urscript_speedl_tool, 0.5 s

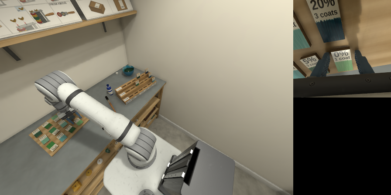R -558 708 366, 20 97 -16, 61 0 79, 53. Base. Camera 1574, 0 76 65, 100 0 0

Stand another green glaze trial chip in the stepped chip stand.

speedl(in_tool([0.001, -0.001, 0.001, 0.00, 0.00, 0.00]), a=5)
rq_move(225)
set_base([0.000, 0.000, 0.000])
